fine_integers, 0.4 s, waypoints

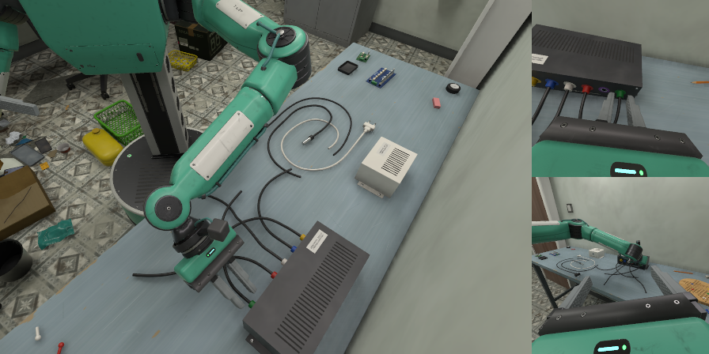R 541 -70 244, 30 95 -7, 94 -28 20, 110. L 816 314 59, 56 54 -63, 70 -72 0, 23. Camera 963 318 602, -59 10 -80, 13 99 3
54059,-6988,24395,-14136,-12686,-15228,11000,81602,31448,5887,-23859,-9654,-11433,2312

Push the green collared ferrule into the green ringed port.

54051,-6996,24414,-14129,-12685,-15237,11000,79828,29621,13056,-23841,-9660,-11438,7252
